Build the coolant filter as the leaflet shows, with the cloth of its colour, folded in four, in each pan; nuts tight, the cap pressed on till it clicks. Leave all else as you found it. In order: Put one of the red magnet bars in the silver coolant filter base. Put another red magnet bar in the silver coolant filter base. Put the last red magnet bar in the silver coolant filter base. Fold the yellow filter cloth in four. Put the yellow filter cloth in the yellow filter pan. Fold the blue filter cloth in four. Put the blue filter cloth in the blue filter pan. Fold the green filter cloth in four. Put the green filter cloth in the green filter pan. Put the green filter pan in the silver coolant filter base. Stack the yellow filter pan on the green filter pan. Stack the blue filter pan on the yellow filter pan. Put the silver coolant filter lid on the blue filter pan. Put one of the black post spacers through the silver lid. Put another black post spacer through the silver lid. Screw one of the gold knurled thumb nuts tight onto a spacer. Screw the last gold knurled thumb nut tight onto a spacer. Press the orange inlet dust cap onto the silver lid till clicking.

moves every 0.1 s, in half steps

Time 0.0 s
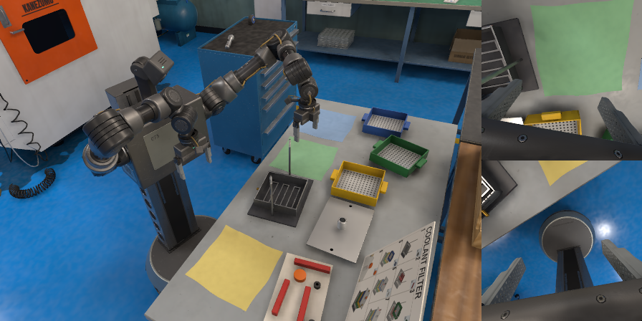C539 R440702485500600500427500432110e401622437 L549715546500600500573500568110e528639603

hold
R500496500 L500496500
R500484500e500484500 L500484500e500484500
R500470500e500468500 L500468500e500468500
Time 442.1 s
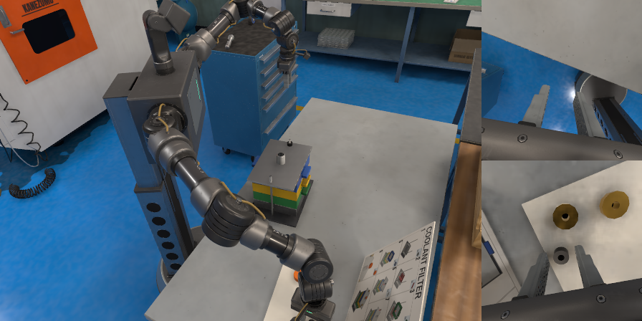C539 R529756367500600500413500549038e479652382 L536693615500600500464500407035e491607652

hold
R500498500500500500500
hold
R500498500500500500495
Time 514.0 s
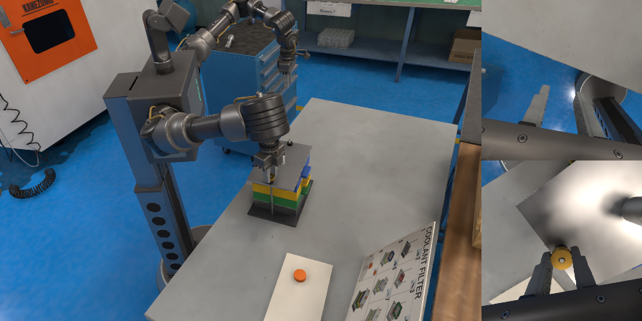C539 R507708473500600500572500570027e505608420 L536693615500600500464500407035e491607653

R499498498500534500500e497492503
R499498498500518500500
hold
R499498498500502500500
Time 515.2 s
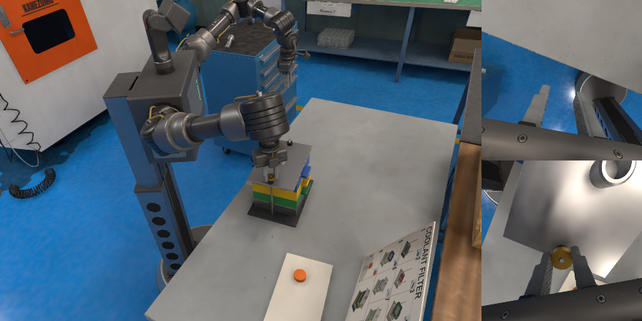C539 R507708473500600500597500523027e504608420 L536693615500600500464500407035e491607653

R499498498500520500500
R499498498500508500500
hold
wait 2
R499500498500502500500
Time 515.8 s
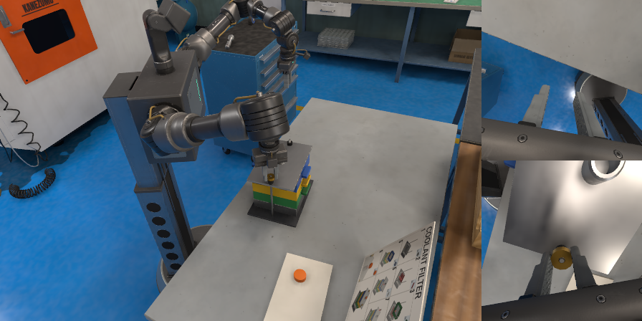C539 R507708473500600500599500517027e504608420 L536693615500600500464500407035e491607653

R499500498500512500500
R499500498500526500500
R499500498500542500500e498492507
R499500498500552500500
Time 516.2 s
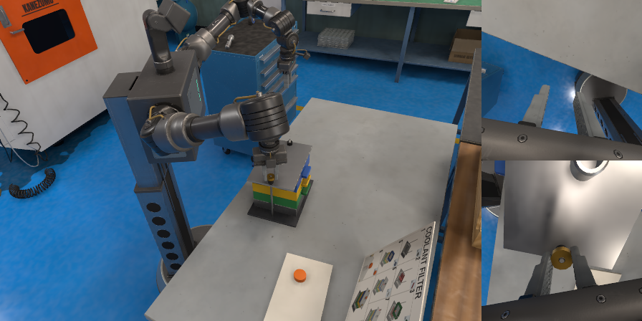C539 R507708473500600500600500500027e504607420 L536693615500600500464500407035e491607653

R499500498500548500500
R499500498500536500500
R499500498500520500500
hold
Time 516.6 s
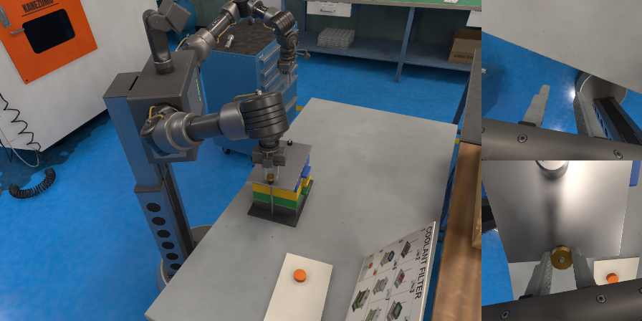C539 R507708473500600500597500475027e504607420 L536693615500600500464500407035e491607653

hold
R499500498500512500500
R499500498500526500500
R499500498500542500500
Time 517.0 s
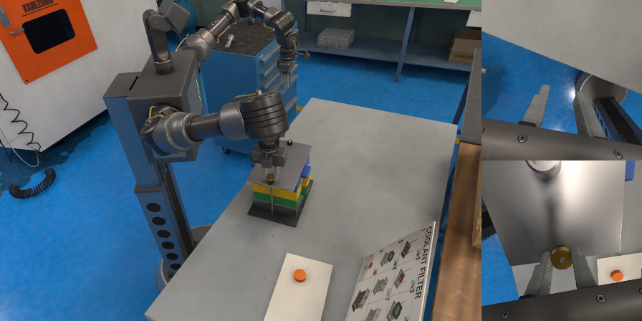C539 R508708473500600500594500465027e504607420 L536693615500600500464500407035e491607653

R499500498500552500500
R497500499500548500500
R497500499500536500500
R497500499500520500500
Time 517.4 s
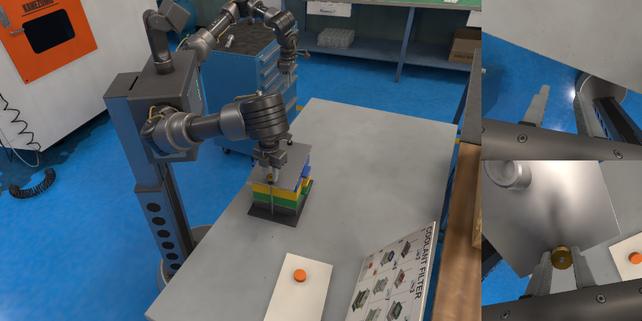C539 R508708473500600500580500440027e504607420 L536693615500600500464500407035e491607653

hold
hold
R497500499500512500500
R497500499500526500500e499492509
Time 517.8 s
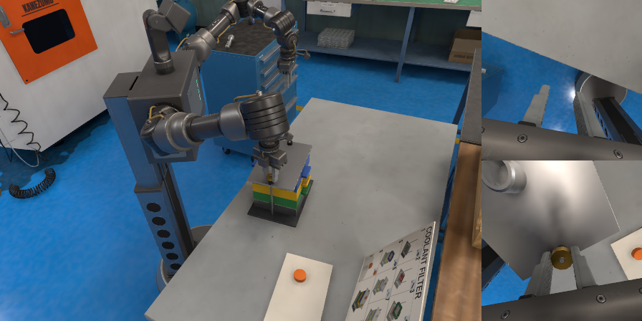C539 R508708473500600500574500433027e504607420 L536693615500600500464500407035e491607653

R497500499500540500500
R497500499500550500500
R497500499500548500500
R497500499500536500500
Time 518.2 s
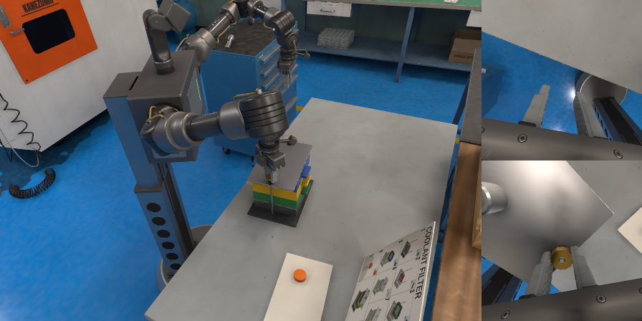C539 R508708473500600500553500415027e504606421 L536693615500600500464500407035e491607653

R497498499500520500500
hold
hold
R497500499500498500514
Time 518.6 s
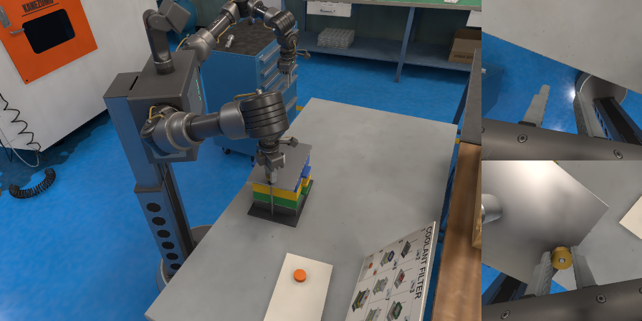C539 R508708473500600500542500409027e504607420 L536693615500600500464500407035e491607653

R497502499
hold
R500500500500500500500
hold
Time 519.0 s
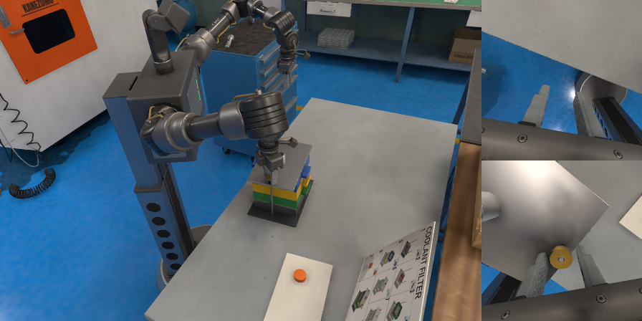C539 R507708473500600500542500409041e504607420 L536693615500600500464500407035e491607652

hold
hold
hold
hold
R500498500500496500500
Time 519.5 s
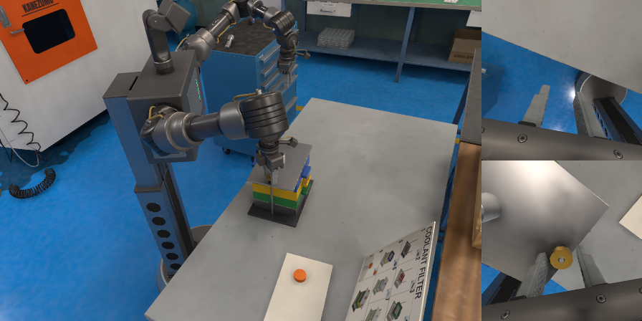C539 R507708473500600500542500409041e504607421 L536693615500600500464500407035e491607653

R500498500500478500500
R500498500500454500500
R498500501500426500500
R500500500500404500500e501498502
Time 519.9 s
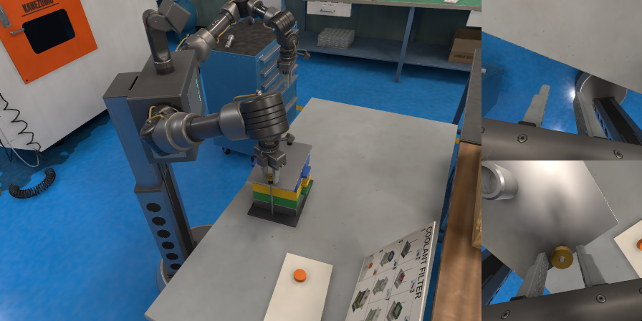C539 R507708473500600500574500433041e504607420 L536693615500600500464500407035e491607653

R500500500500394500500
R500500500500390500500
R498500501500390500500
R500500500500390500500e499496503
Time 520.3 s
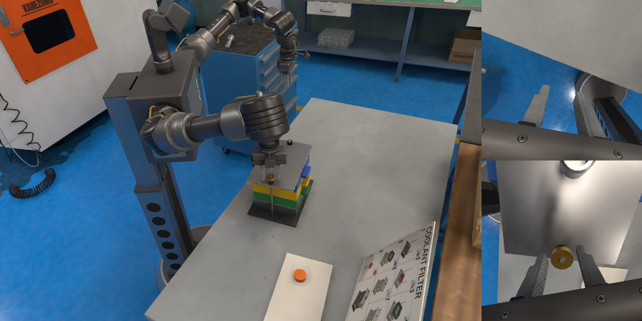C539 R507708473500600500600500504041e505608420 L536693615500600500464500407035e491607653

R499500498500390500500
R500500500499390498500
R500498500499392498500
R500500500500392500500e500502500
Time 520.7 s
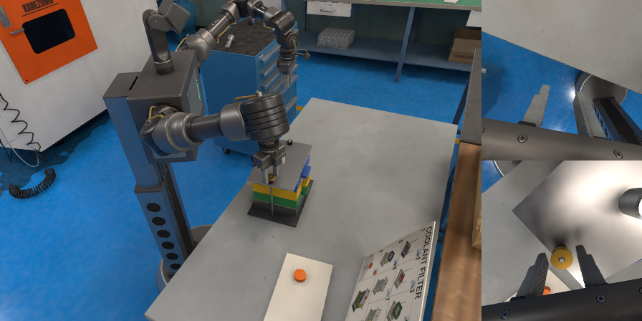C539 R507707473500600500568500573041e505608420 L536693615500600500464500407035e491607653

R500500500500390500500
R500500500500390500500
R498500501500390500500e501502497
R497500499500392500500
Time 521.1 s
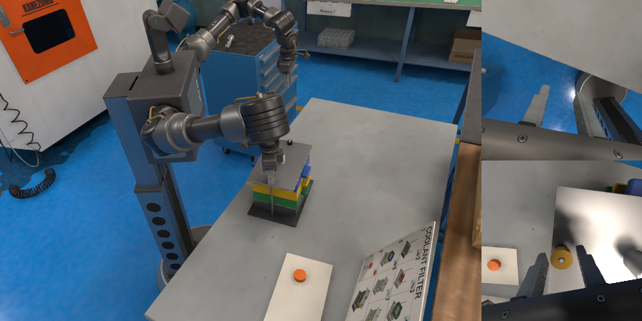C539 R507708473500600500496500600041e505608420 L536693615500600500464500407035e491607652

R500500500500390500500
R500500500500392500500e500500500
R500500500500390500500
R500498500500390500500
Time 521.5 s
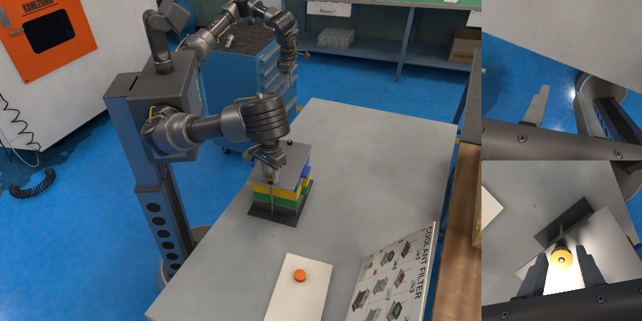C539 R507708473500600500426500568041e505609420 L536693615500600500464500407035e491607653

R500500500500390500500e501502496
R499500498500390500500
R499500498500390500500
R500500500500392500500e500500500
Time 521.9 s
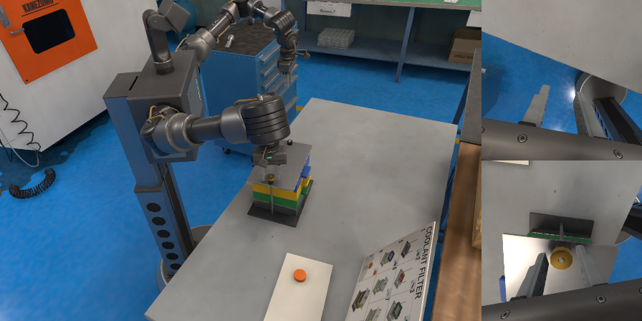C539 R507708473500600500400500496041e505610419 L536693615500600500464500407035e491607653

R500500500500392500500
R500500500500390500500
R500500500500390500500e500500500
R500500500500394500500
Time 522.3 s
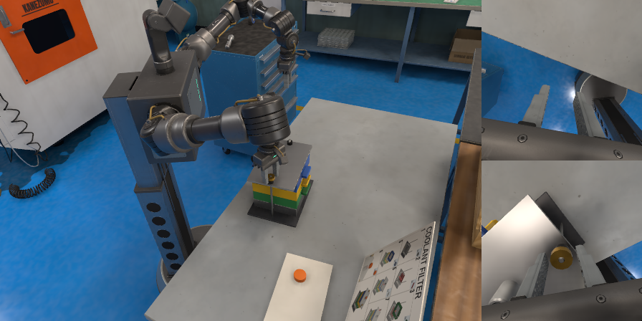C539 R507708473500600500432500426041e505610419 L536693615500600500464500407035e491607653

R500500500500412500500
R498500501500436500500
R500500500500466500500
R500500500500488500500
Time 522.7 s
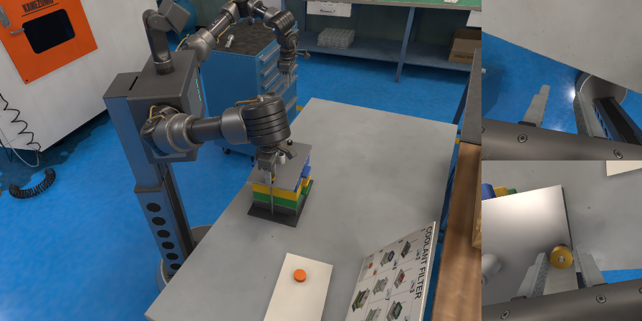C539 R507708473500600500465500406041e505610419 L536693615500600500464500407035e491607653

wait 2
R500498500500500500460
hold
R500500500
hold
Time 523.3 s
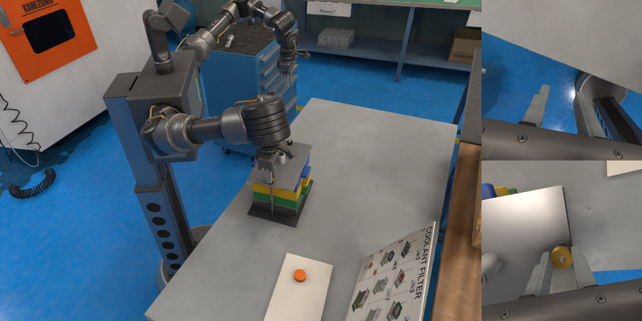C539 R507707473500600500466500406027e505610419 L536693615500600500464500407035e491607653

hold
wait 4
R500502500500502500500
R500502500500518500500
R500502500500536500500e500496500
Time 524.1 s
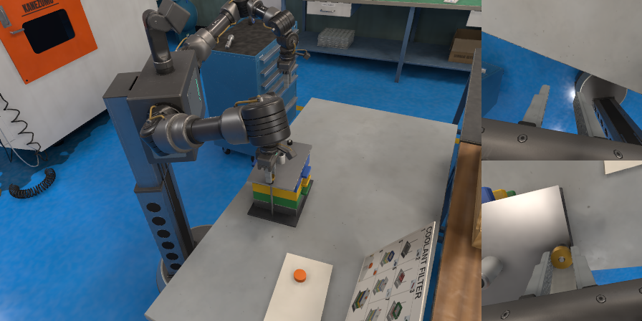C539 R507707473500600500458500409027e505610419 L536693615500600500464500407035e491607653

R500502500500558500500
R500502500500572500500
R500502500500568500500
R500502500500556500500e500496500
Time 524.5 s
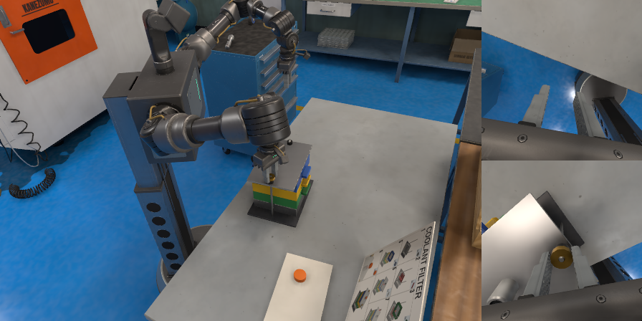C539 R507708473500600500424500435029e505610419 L536693615500600500464500407035e491607653

R499502498500534500500
hold
hold
hold
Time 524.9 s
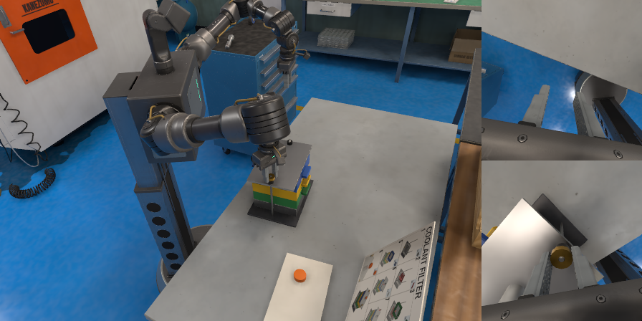C539 R507708473500600500419500442029e505609419 L536693615500600500464500407035e491607653

R499500498500510500500
R499500498500518500500
R499500498500528500500
R500500500500532500500
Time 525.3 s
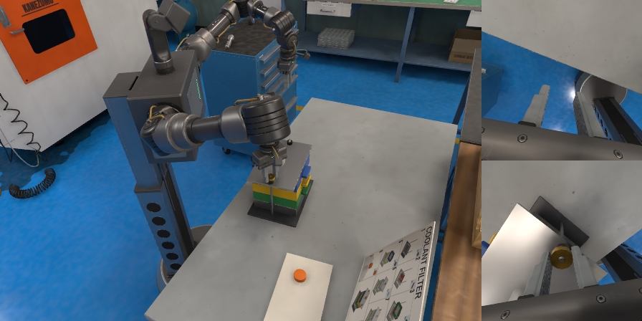C539 R507708473500600500411500454029e505610419 L536693615500600500464500407035e491607653

R500500500500530500500
R500500500500522500500
R500500500500512500500
hold
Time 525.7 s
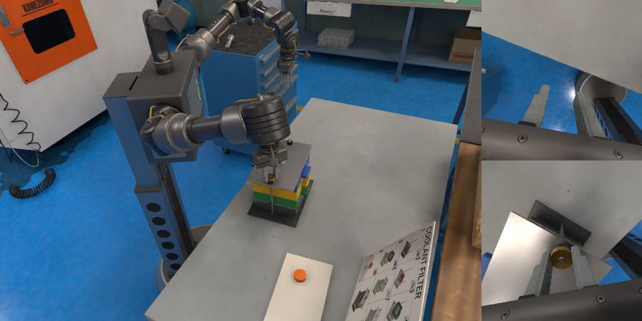C539 R507708473500600500406500466028e505610419 L536693615500600500464500407035e491607653

hold
R498500501500508500500
R498500501500516500500
R499500498500526500500
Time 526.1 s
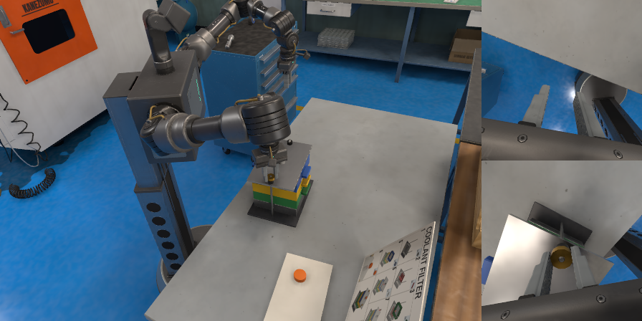C539 R507708473500600500404500471027e505610419 L536693615500600500464500407035e491607653

R499500498500530500500
R499500498500530500500e499494503
R499500498500526500500
hold
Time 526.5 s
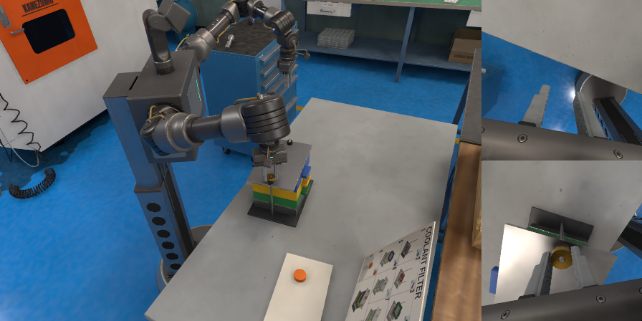C539 R507708473500600500401500489028e505609419 L536693615500600500464500407035e491607653

hold
R500500500500506500500
hold
hold
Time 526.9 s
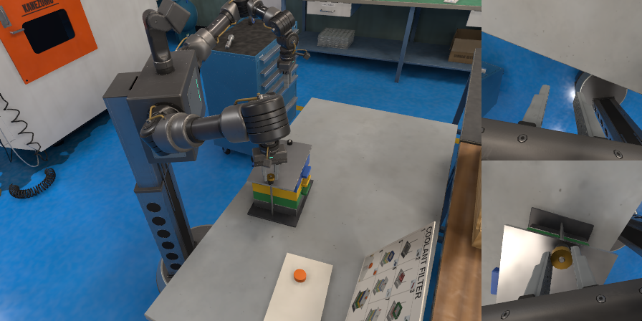C539 R507708473500600500401500490028e505609420 L536693615500600500464500407035e491607653

R500500500500512500500
R500500500500520500500
R500500500500530500500
R499500498500534500500
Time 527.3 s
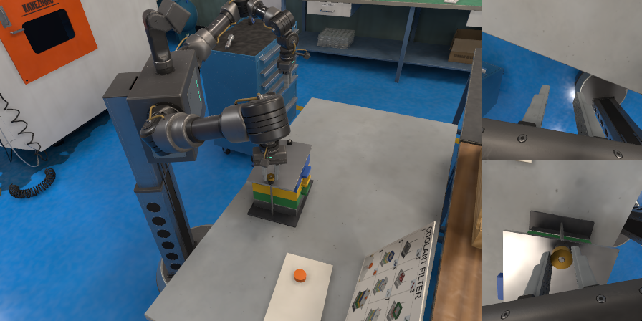C539 R507708473500600500400500500028e505609420 L536693615500600500464500407035e491607653

R499500498500532500500
R498500501500526500500
hold
hold
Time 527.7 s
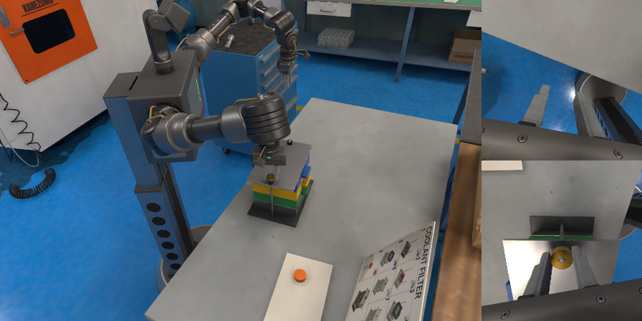C539 R507708473500600500401500517029e505609419 L536693615500600500464500407035e491607653

hold
R498500501500502500513
hold
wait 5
R500500500
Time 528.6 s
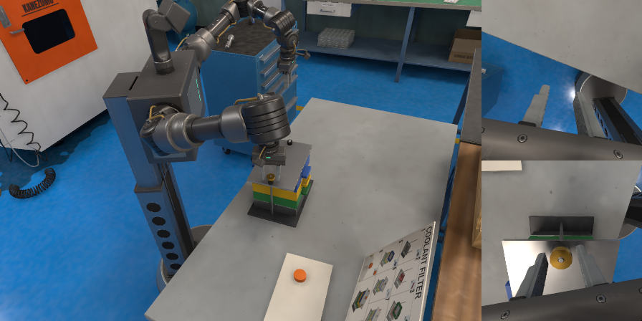C539 R507708473500600500401500517042e505609420 L536693615500600500464500407035e491607653

hold
hold
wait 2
R500482500
R499464498
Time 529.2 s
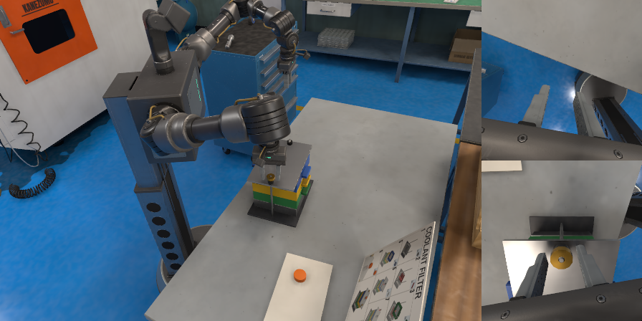C539 R507707473500600500402500517042e505609419 L536693615500600500464500407035e491607653

R505458488
R510464474e469474470
R525480446e463490451
R536496421e460510433
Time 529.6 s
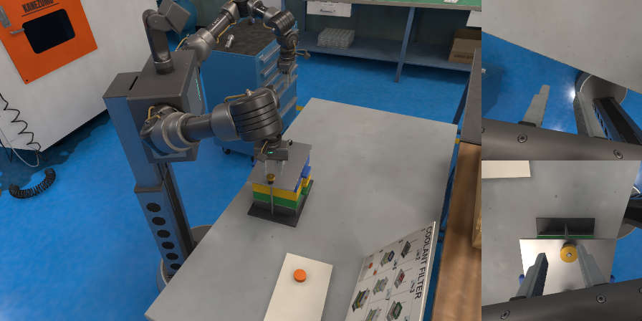C539 R510699468500600500402500517042e498604413 L536693615500600500464500407035e491607653

R541508405e458524427
R540510401e455524433
R537510400e454524437
R533510401e456524443
